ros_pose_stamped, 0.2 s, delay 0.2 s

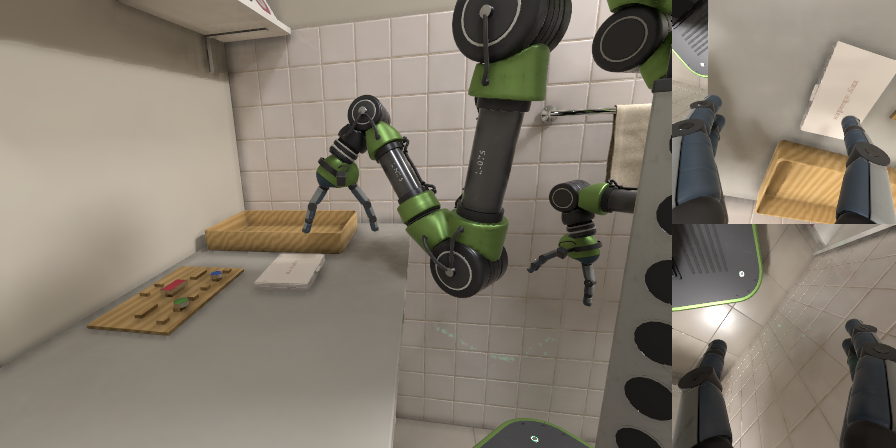R 174 -227 693, 31 0 -95, 95 0 31, 126, tips 0 -75 146, 12 74 147, -12 74 147. L 397 311 914, 0 0 -100, 56 83 0, 126, tips 0 75 145, 12 -74 146, -12 -74 146. Base. Camera -248 741 1130, 81 -52 -26, -56 -83 -5
right_pose: {position: {x: 0.1745, y: -0.2266, z: 0.6932}, orientation: {x: 0.700, y: 0.697, z: 0.113, w: 0.111}}
right_gripper: {position: 0.1261}
right_thumb: {thumb_x: 0.0000, thumb_y: -0.0749, thumb_z: 0.1456}
right_index: {index_x: 0.0115, index_y: 0.0737, index_z: 0.1467}
right_middle: {middle_x: -0.0115, middle_y: 0.0737, middle_z: 0.1467}
left_pose: {position: {x: 0.3971, y: 0.3108, z: 0.9144}, orientation: {x: 0.292, y: 0.956, z: 0.000, w: 0.000}}
left_gripper: {position: 0.1261}
left_thumb: {thumb_x: 0.0000, thumb_y: 0.0752, thumb_z: 0.1454}
left_index: {index_x: 0.0115, index_y: -0.0742, index_z: 0.1464}
left_middle: {middle_x: -0.0115, middle_y: -0.0740, middle_z: 0.1463}
base: {forward: 0.0000, left: 0.0000, turn_left: 0.000}

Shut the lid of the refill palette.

finished: true
